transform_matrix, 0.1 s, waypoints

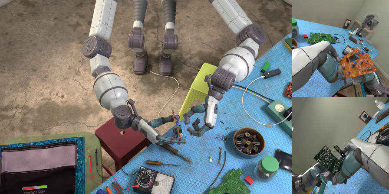R 1034 140 124, -20 98 -1, 97 20 11, 70, tips 20 -7 153, 21 117 156, 8 49 133. L 1014 174 116, 24 -79 -56, -90 -39 17, 3, tips 24 -41 133, 27 -75 135, 8 -54 92. Camera 1746 44 1397, -56 -3 -83, -6 100 0
right matrix: -0.108 0.974 -0.200 1.034 -0.007 0.201 0.980 0.140 0.994 0.107 -0.014 0.124; gripper: 0.070; thumb: 0.020 -0.007 0.153; index: 0.021 0.117 0.156; middle: 0.008 0.049 0.133
left matrix: 0.352 -0.905 0.240 1.014 -0.465 -0.391 -0.794 0.174 0.812 0.168 -0.559 0.116; gripper: 0.003; thumb: 0.024 -0.041 0.133; index: 0.027 -0.075 0.135; middle: 0.008 -0.054 0.092

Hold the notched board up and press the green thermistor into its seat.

right matrix: -0.111 0.976 -0.189 1.033 -0.007 0.189 0.982 0.140 0.994 0.110 -0.014 0.124; gripper: 0.054; thumb: 0.022 0.027 0.157; index: 0.023 0.086 0.157; middle: 0.007 0.049 0.132
left matrix: 0.600 -0.750 0.278 1.011 -0.279 -0.522 -0.806 0.178 0.750 0.406 -0.522 0.119; thumb: 0.024 -0.042 0.133; index: 0.027 -0.076 0.135; middle: 0.009 -0.054 0.092
